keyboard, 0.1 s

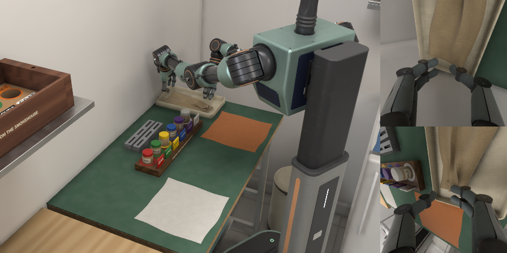R 97 1027 1880, -23 86 -46, 36 51 78, 26, tips 0 -22 145, 12 21 147, -12 21 146. L -81 1020 1950, 10 89 44, -36 44 -82, 21, tips 0 20 145, 12 -18 146, -12 -18 147. Base. Camera 1106, 1 54 84, 100 -2 0

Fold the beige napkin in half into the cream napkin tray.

R> r1 s1 L> d1 r1
